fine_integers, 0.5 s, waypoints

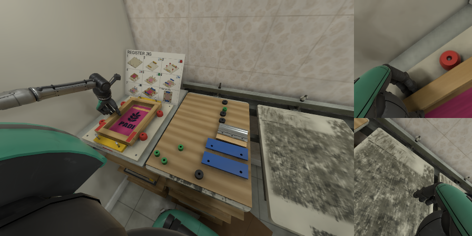R 448 -327 957, 1 -2 -100, 100 -1 1, 96, tips 15 -12 123, 21 106 124, 4 106 125, -13 107 122, -28 104 102. L 367 633 841, 9 -27 -96, 13 -95 28, 24, tips 15 -27 124, 24 -66 125, 7 -66 125, -10 -43 56, -22 -42 51. Base. Head 30 38. Camera 120 72 1285, 60 38 -71, 49 -87 -4
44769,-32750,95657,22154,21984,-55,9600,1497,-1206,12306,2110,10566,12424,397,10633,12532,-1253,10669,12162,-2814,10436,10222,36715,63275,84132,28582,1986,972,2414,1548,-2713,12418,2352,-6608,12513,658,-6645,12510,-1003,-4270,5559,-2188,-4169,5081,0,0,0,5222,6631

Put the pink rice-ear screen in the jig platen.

44755,-32794,95647,22156,21991,-41,9600,1492,-1200,12307,2112,10562,12425,393,10631,12533,-1256,10666,12164,-2816,10434,10224,36643,63288,84504,28526,1990,1078,924,1928,-6373,10728,2122,-4877,11910,543,-4925,11813,-1015,-4293,5535,-2146,-4170,5076,10,12,2,5222,6631
